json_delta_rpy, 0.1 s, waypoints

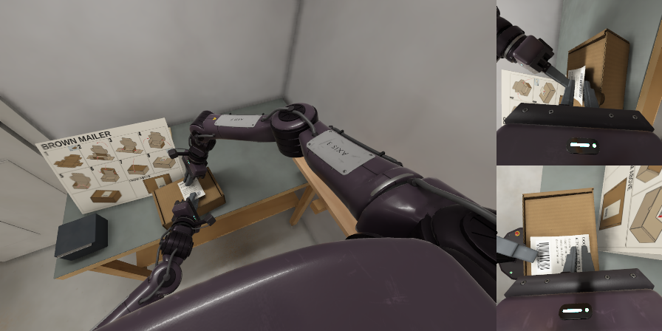R 562 68 93, -9 50 -86, 98 19 1, 9. L 475 55 103, 85 -27 -45, -49 -9 -87, 16. Base. Head -20 54. Camera 120 -25 736, 55 -20 -81, -34 -94 0

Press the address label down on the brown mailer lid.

{"right": {"position": {"x": -0.9, "y": -0.9, "z": -8.4}, "rotation": {"roll": -0.7, "pitch": -0.1, "yaw": -0.6}, "grip": 0.09}, "left": {"position": {"x": 0.5, "y": 0.1, "z": 0.3}, "rotation": {"roll": 0.0, "pitch": -0.6, "yaw": 0.0}}, "base": {"forward": 0.6, "left": -0.1, "turn_left": 0.0}}
